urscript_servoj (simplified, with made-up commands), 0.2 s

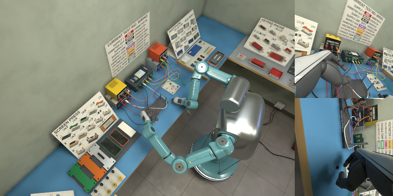R joints 117 8 -119 115 -123 101 -88, 498 -114 18, 7 -60 -79, 100 9 2, 10, tips 18 29 107, 18 64 108, 6 43 74. L joints 75 43 -45 83 -75 53 -150, 643 139 169, -17 -87 -47, -98 20 0, 11, tips 15 -28 125, 15 -66 125, 6 -43 74. Torso joints 171. Base. Camera 377 802 1474, 22 -49 -85, -92 -40 -1
right: servoj([2.0472, 0.1468, -2.0793, 2.0127, -2.1508, 1.7602, -1.5353])
right: rq_move(230)
right: set_thumb([0.018, 0.029, 0.107])
right: set_index([0.018, 0.064, 0.108])
right: set_middle([0.006, 0.043, 0.074])
left: servoj([1.3092, 0.7505, -0.7789, 1.4426, -1.3059, 0.9250, -2.6160])
left: rq_move(225)
left: set_thumb([0.015, -0.028, 0.125])
left: set_index([0.015, -0.066, 0.125])
left: set_middle([0.006, -0.043, 0.074])
set_torso([0.171])
set_base([0.000, 0.000, 0.0000])

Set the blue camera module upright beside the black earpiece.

right: servoj([2.0415, 0.0987, -2.1030, 1.9847, -2.1443, 1.7926, -1.5564])
right: set_index([0.017, 0.064, 0.108])
left: set_thumb([0.014, -0.028, 0.124])
left: set_index([0.015, -0.065, 0.125])
